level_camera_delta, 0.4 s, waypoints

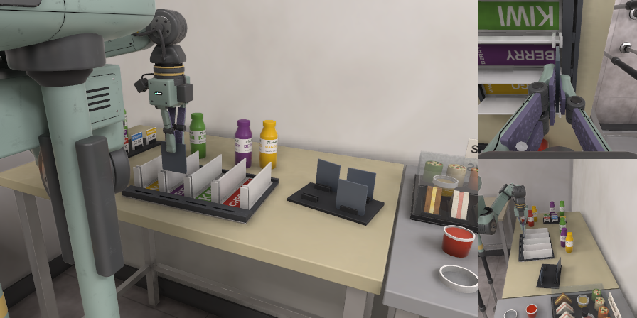R -145 254 789, 0 100 0, -40 0 -92, 3. Base. Camera 1241, 0 34 94, 100 -1 0

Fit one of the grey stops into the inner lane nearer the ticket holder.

R500512500500500500497
